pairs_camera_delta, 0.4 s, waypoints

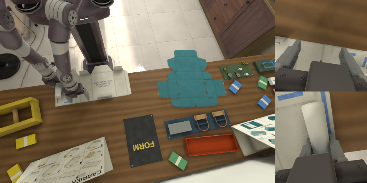R -526 -28 910, -2 55 84, -98 15 -13, 39. L -365 47 850, 0 59 81, -98 16 -12, 94. Base. Camera 907, 8 -32 -94

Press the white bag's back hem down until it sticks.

R: position x=-1 y=+1 z=+5 rotation rx=+0.2 ry=+0.0 rz=+0.0 grip=-7 | L: position x=+96 y=+5 z=+4 rotation rx=+6.2 ry=-1.6 rz=+0.6 | base forward=+0 left=+0 turn_left=+0.0
